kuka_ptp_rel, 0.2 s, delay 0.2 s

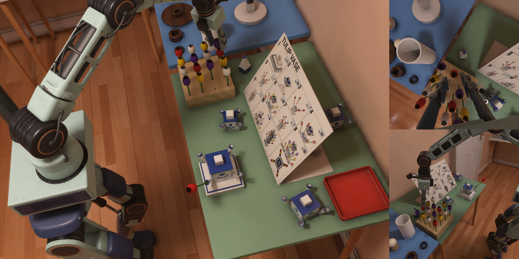R joints -37 57 3 65 -2 47 -6, 565 432 144, 14 13 -98, 72 -70 1, 38. Torso joints 410. Base. Camera 407 -663 1212, 0 57 -82, 97 -19 -13

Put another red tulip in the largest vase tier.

PTP_REL {A1 0.38, A2 2.17, A3 0.33, A4 -0.18, A5 0.14, A6 -2.51, A7 -0.38}
